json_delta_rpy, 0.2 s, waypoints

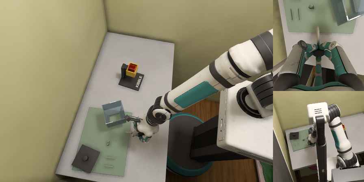R 475 242 974, 19 22 -96, -64 -71 -29, 24, tips 0 -18 144, 17 -6 145, 15 19 146, -10 15 145, -23 -9 147. Base. Camera 491 407 1716, 9 -45 -89, -95 -32 6

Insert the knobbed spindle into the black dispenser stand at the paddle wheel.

{"arm": {"position": {"x": -20.3, "y": -50.4, "z": 15.1}, "rotation": {"roll": -1.4, "pitch": 0.7, "yaw": -1.5}, "grip": 0.06, "thumb": {"thumb_x": 0.0, "thumb_y": 7.0, "thumb_z": -4.0}, "index": {"index_x": -12.9, "index_y": 4.9, "index_z": -7.8}, "middle": {"middle_x": -12.8, "middle_y": -15.1, "middle_z": -9.4}, "ring": {"ring_x": 7.5, "ring_y": -10.0, "ring_z": -6.7}, "little": {"little_x": 18.1, "little_y": 7.9, "little_z": -10.2}}}
